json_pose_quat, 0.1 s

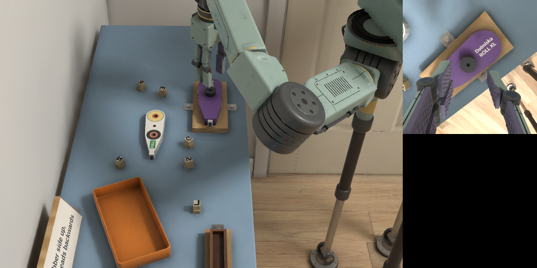R 531 -148 103, -1 0 -100, -87 -50 1, 44. Camera 858 862 914, -21 -70 -69, -96 28 0
{"arm": {"position": [0.531, -0.148, 0.103], "rotation": [0.003, 0.865, -0.501, -0.002], "gripper": 0.044}}

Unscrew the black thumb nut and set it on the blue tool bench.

{"arm": {"position": [0.533, -0.147, 0.095], "rotation": [0.000, 0.861, -0.508, -0.001]}}
